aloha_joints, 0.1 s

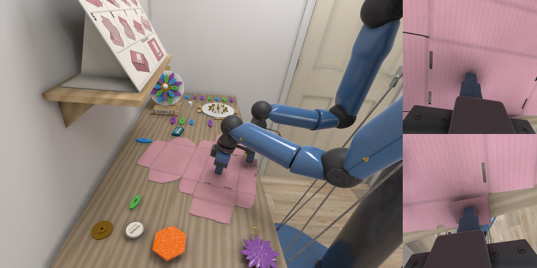R joints -13 -10 108 5 -96 17, 365 -129 21, 0 8 -100, -5 -100 -8, 0. L joints -30 14 79 3 -85 26, 485 -28 16, 10 -12 -99, -7 -99 11, 0. Torso joints 717. Base. Camera 466 616 576, 13 -84 -53, -98 -20 7
[-0.515, 0.244, 1.374, 0.053, -1.477, 0.452, 0.00, -0.232, -0.173, 1.878, 0.080, -1.682, 0.296, 0.00, 0.717, 0.000, 0.000, 0.000]

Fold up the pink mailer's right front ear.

[-0.515, 0.245, 1.335, 0.052, -1.443, 0.451, 0.00, -0.220, -0.143, 1.860, 0.083, -1.697, 0.285, 0.00, 0.716, 0.000, 0.000, 0.000]
